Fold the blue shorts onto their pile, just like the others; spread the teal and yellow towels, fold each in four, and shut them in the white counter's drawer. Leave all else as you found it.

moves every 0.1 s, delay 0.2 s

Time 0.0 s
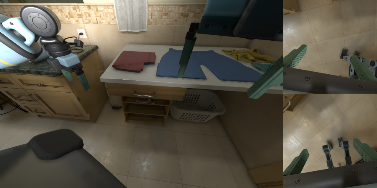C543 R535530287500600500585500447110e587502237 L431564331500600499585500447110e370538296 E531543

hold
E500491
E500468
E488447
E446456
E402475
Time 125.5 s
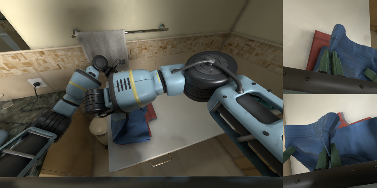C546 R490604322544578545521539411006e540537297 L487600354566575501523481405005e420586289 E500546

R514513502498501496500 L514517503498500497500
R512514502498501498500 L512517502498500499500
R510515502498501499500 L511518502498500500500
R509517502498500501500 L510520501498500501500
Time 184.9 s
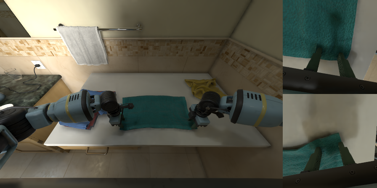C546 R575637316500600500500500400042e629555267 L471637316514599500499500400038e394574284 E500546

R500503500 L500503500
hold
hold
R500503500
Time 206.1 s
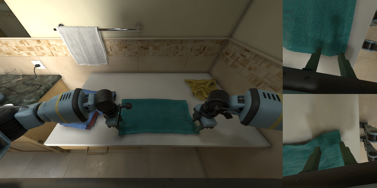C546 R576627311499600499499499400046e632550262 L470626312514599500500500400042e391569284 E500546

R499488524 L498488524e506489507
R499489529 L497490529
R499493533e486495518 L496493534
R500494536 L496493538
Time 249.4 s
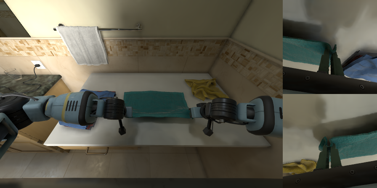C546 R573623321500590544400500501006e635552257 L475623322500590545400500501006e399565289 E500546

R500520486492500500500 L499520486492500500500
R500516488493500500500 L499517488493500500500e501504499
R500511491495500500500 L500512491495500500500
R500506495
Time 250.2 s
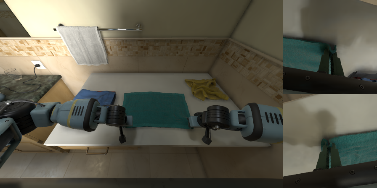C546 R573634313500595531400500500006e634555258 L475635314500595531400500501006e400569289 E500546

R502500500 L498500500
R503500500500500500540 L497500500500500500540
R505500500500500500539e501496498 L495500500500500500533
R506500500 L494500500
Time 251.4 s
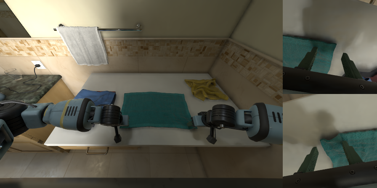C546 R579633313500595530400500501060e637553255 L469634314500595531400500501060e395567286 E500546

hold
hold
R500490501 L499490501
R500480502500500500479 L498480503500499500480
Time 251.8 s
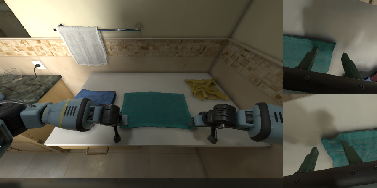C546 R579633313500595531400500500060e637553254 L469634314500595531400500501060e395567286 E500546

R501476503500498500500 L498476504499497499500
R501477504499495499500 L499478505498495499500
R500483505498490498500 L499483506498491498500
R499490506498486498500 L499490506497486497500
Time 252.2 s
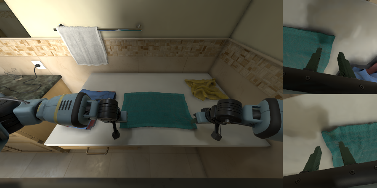C546 R579624315500595530400501497039e638550253 L469624316500595530400501496040e394563287 E500546

R499493506498484498500 L499493507496484496500
R499493507498484497500e498493505 L499493507496484496500
R500494507497485497500e497493507 L499494507496485497500
R499494507497485498500e497496506 L499495508497485496500
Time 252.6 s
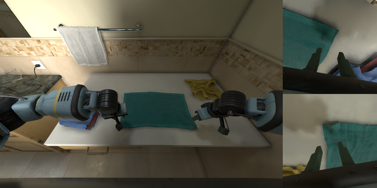C546 R579620317497596527403504474039e637548254 L468620319498597525404505474040e394562288 E500546

R500495508497484498500e497497506 L499495508497484496500
R500495508498484497500e496497507 L499494509496484497500
R499497508498484497500e495495509 L500496508496485497500
R499496509498484498500e494496510 L500496509497485496500
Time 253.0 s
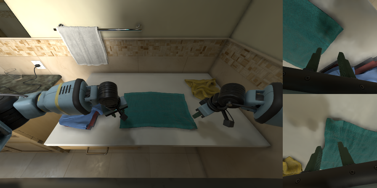C546 R579617321495598521413506452039e636546257 L468618322498598519413508451040e396562288 E500546

R499496510498485498500 L500497509497484496500
R499496510498484497500 L500496510496484496500
R499497511498484497500 L500497511496484496500
R499497512497484498500 L500498511496485496500e504498502
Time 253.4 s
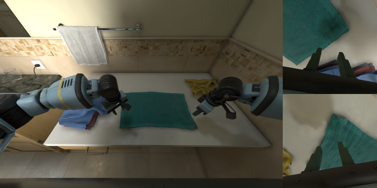C546 R578615325494598516427507432039e633544261 L468615326500599513428509432040e397562289 E500546

R499498512497485498500 L500498512497485497500
R499498512498485497500 L500498513497484497500
R499499512498484497500 L500499512496484496500
R499498513498484497500 L500498513496485496500
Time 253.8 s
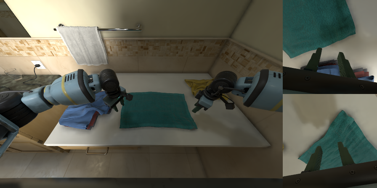C546 R578615330494599511445506416039e629543267 L468615332503600508447508416040e399562290 E500546

R498498514498484498500 L500498514497485496500
R498499515498484498500 L501499514497484496500
R498499515497484497500 L500499514497484497500
R499499515497485497500 L500499515497485497500
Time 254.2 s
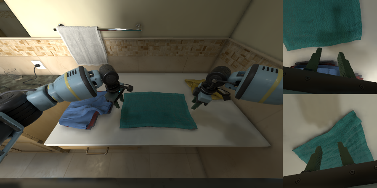C546 R577614336495600506468504405039e625543272 L468614338507600504469506405040e402563291 E500546

R498500516498485498500 L501499516497485496500
R498500516498485498500 L501500516496485496500
R498500513498487498500 L500500514497487497500
R498500509499491498500 L500500509498491498500
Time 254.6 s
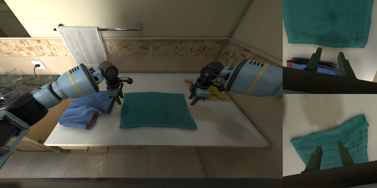C546 R577614343498600501491501400039e618544279 L468614345512599500492501400040e405564293 E500546

R499500505500496499500 L500500504
L500500502500499500500
hold
hold
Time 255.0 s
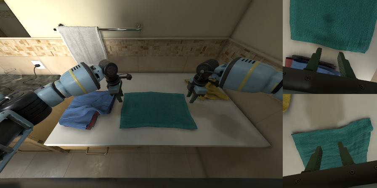C546 R576614346500600500499500400039e615544281 L468614347514599499500499400040e407564293 E500546

R501505500 L501505499
R501512500 L503511498
R501520499500499500500e498505501 L504518497e500505499
R501524499 L504522497501500500500
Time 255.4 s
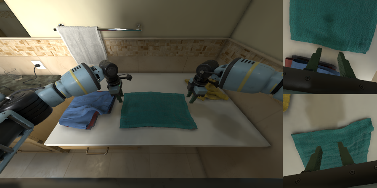C546 R576616346500600500499500400039e616545281 L469616347514599499500499400040e407565293 E500546

R501525500 L503524498
R501526500 L502525498
R500527499 L501525499
R500525500 L501524500
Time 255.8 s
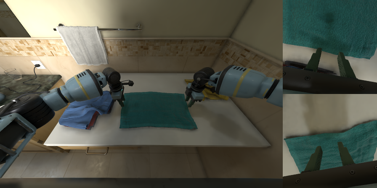C546 R577627345500600500500500400039e614549282 L470626346514599500500500400040e408569292 E500546

R500520500 L500521500
R500515500 L500515500
R500508500 L500508500
hold
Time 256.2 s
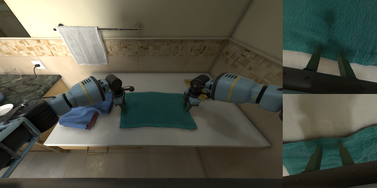C546 R577636345500600500500500400039e613554283 L471635346514599500500500400040e410573291 E500546

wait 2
R500501500 L500501500
R500502500 L500502500
R500503500 L500503500
R500503500 L500502500
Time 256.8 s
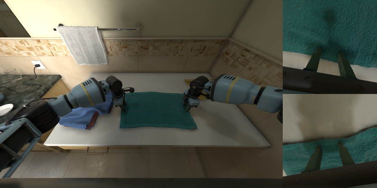C546 R577637345500600500500500400039e613554283 L471636346514599500500500400040e410574291 E500546

R500503500 L501502500
R500503500 L501503500
L500503500
hold
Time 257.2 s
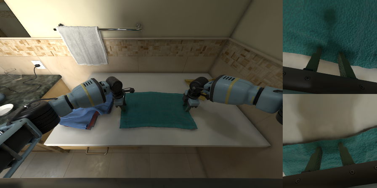C546 R577638345500600500500500400039e612555283 L471637346514599500500500400040e410574291 E500546

R500503500 L500503500
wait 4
R500503500500500500493 L500503500500500500492
hold
R500502500
hold
R500503500500500500494 L500502500500500500495
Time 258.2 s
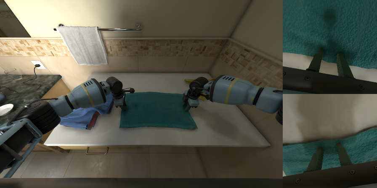C546 R577638346500600500500500400033e612555283 L471637346514599500500500400032e410575291 E500546

L500503500
hold
hold
R501503500499500500494 L500503500500500500494
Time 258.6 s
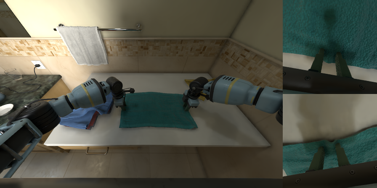C546 R577638346500600501500501400027e612555283 L471637346514599500500500400027e410575291 E500546

hold
hold
hold
R500503500500500500494 L500503500500500500493
hold
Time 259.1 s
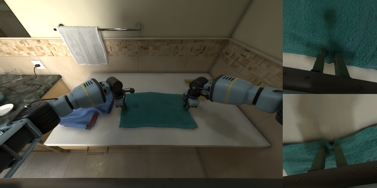C546 R577638346500600500500500400022e612555284 L471637346514599500500500400022e410575291 E500546

hold
hold
R501503500500500500494 L500503501500500500495
hold
hold
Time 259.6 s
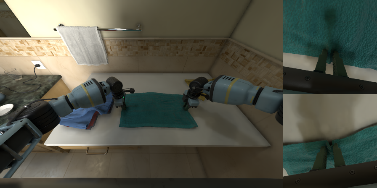C546 R577638346500600500500500400012e612555283 L471637346514599501500501400011e410575291 E500546

hold
R501503499500500500495 L500503500500499500496
hold
R500504500
hold
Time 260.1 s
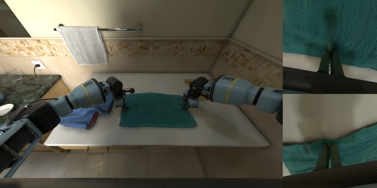C546 R577638346500600501500501400007e613555283 L471637346514599501501501400006e410575291 E500546

hold
R500503500 L500503500500500500490
hold
hold
hold
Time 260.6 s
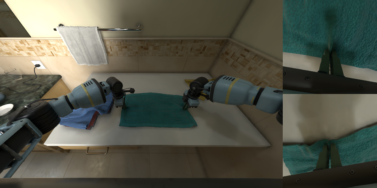C546 R577638346500600501500501400007e613555283 L471637346514599501501501400004e410575291 E500546

hold
hold
hold
L500504500
hold
L500503500
hold
hold
hold
hold
hold
hold
hold
R500504500
hold
R500503500
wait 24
L500504500
R500504500
L500503500
R500503500
hold
hold
hold
hold
hold
hold
hold
hold
hold
hold
hold
R501498500 L499498500
R501490500500501499500 L499491500500501500500
R500481501501501499500 L499482501501501500500
R500474501502500500490 L499475501
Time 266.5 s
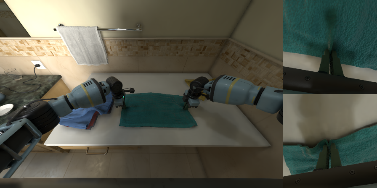C546 R577636345500600501500501400006e613554283 L471636346514599501500501400004e409574291 E500546

R501472502502500500500 L499473501502500500500
R501474504503500500500 L499474503503500500500
R500474508504500500500 L499475507503500500500
R501474511504500500500 L499475511503500500500
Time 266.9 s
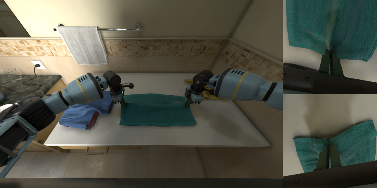C546 R577624347501600505500505400006e616548281 L470624347514599504500505400004e407569292 E500546

R501474514504500500500 L499474514504500500500
R501476516504500500500 L499475516505500500500
R500476517504500500500 L500476517505500500500e503484505
R500477517505500500500 L500477517505500500500
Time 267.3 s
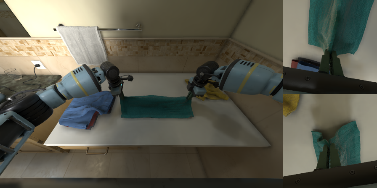C546 R577613352500599510500510401005e615544281 L470613352514599510500510401004e407564293 E500546

R501478518506500500500e495489504 L500477518505500500500
R500479519506500500500 L499479519506500500500
R500479520506500500500 L499480520506500500500
R501481520506500500500 L499481521506500500500
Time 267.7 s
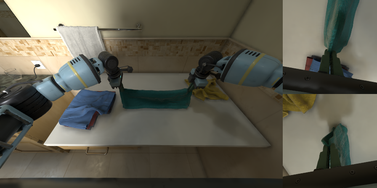C546 R577603360500598518500518402005e613540283 L470603361514597518500518402004e410558295 E500546

R501484518505500500500 L500484518505500500500
R500490513504501500500 L500489513504500500500
R500495507 L500495507
hold
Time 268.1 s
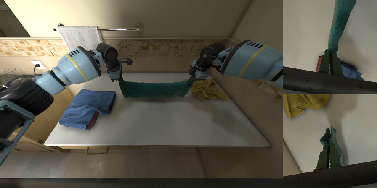C546 R578596368500597525499525403005e610538285 L470596368514596524499525403004e413555297 E500546

hold
hold
hold
hold
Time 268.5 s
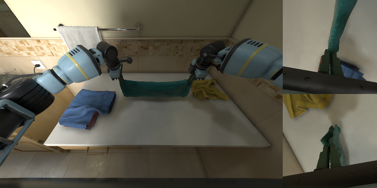C546 R578596368501597526499526403005e610538285 L470596369514596525499525403004e413554297 E500546

hold
hold
hold
hold
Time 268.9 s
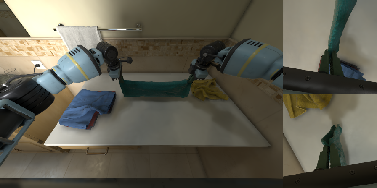C546 R578596368501597525499525403005e610538285 L470596369514596525499525403004e413554297 E500546

hold
hold
hold
hold
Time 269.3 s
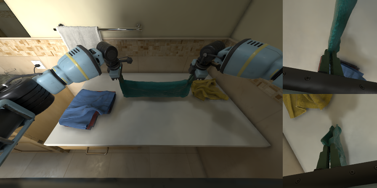C546 R578596368501597525499525403005e610538285 L470596369514596525499525403004e413554297 E500546

hold
hold
hold
hold
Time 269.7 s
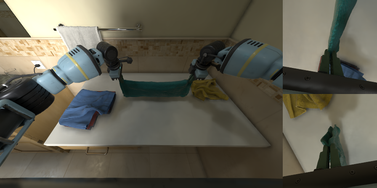C546 R578596368501597525499525403005e610538285 L470596369514596525499525403004e413554297 E500546

hold
hold
hold
hold
